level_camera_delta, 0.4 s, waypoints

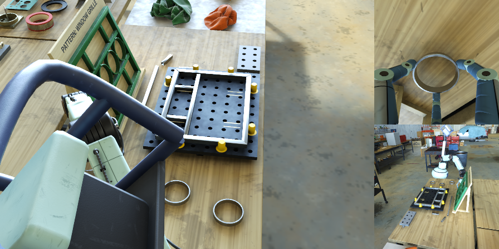R -345 1072 1018, 0 100 0, -100 0 -3, 88, tips 0 -53 146, 45 25 146, -45 25 146. Base. Camera 1098, 0 67 75, 100 1 0

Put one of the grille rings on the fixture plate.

R492432487500499500485t500524496i466481490m533482491 B500500500
